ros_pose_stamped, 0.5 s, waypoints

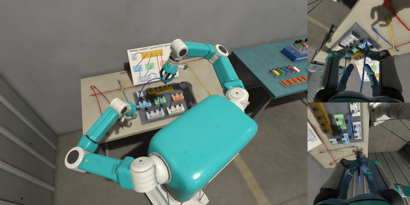R 402 -131 373, 11 26 -96, -33 92 21, 1, tips 0 -3 120, 6 0 123, 0 12 121, -12 0 121. L 424 83 224, 23 -50 -84, 39 83 -39, 40, tips 0 26 123, 26 0 123, 0 -27 123, -27 0 123. Base. Camera -122 362 1075, 48 -38 -79, -61 -79 1
right_pose: {position: {x: 0.4016, y: -0.1309, z: 0.3734}, orientation: {x: -0.159, y: 0.977, z: 0.119, w: 0.078}}
right_gripper: {position: 0.0014}
right_thumb: {thumb_x: 0.0000, thumb_y: -0.0028, thumb_z: 0.1204}
right_index: {index_x: 0.0059, index_y: 0.0000, index_z: 0.1228}
right_middle: {middle_x: 0.0000, middle_y: 0.0120, middle_z: 0.1209}
right_ring: {ring_x: -0.0125, ring_y: 0.0000, ring_z: 0.1209}
left_pose: {position: {x: 0.4237, y: 0.0829, z: 0.2244}, orientation: {x: 0.168, y: 0.943, z: -0.235, w: 0.162}}
left_gripper: {position: 0.0397}
left_thumb: {thumb_x: 0.0000, thumb_y: 0.0263, thumb_z: 0.1227}
left_index: {index_x: 0.0260, index_y: 0.0000, index_z: 0.1228}
left_middle: {middle_x: 0.0000, middle_y: -0.0268, middle_z: 0.1230}
left_ring: {ring_x: -0.0267, ring_y: 0.0000, ring_z: 0.1227}
base: {forward: 0.0000, left: 0.0000, turn_left: 0.000}

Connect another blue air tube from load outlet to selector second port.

right_pose: {position: {x: 0.4017, y: -0.1309, z: 0.3735}, orientation: {x: -0.159, y: 0.977, z: 0.120, w: 0.078}}
right_gripper: {position: 0.0000}
right_thumb: {thumb_x: 0.0000, thumb_y: 0.0126, thumb_z: 0.1094}
right_index: {index_x: -0.0222, index_y: 0.0000, index_z: 0.0997}
right_middle: {middle_x: 0.0000, middle_y: -0.0111, middle_z: 0.1048}
right_ring: {ring_x: 0.0110, ring_y: 0.0000, ring_z: 0.1048}
left_pose: {position: {x: 0.4573, y: 0.0657, z: 0.1670}, orientation: {x: 0.152, y: 0.949, z: -0.187, w: 0.203}}
left_gripper: {position: 0.0220}
left_thumb: {thumb_x: 0.0000, thumb_y: 0.0172, thumb_z: 0.1198}
left_index: {index_x: 0.0139, index_y: 0.0000, index_z: 0.1178}
left_middle: {middle_x: 0.0000, middle_y: -0.0131, middle_z: 0.1182}
left_ring: {ring_x: -0.0151, ring_y: 0.0000, ring_z: 0.1177}
base: {forward: 0.0001, left: 0.0000, turn_left: -0.001}
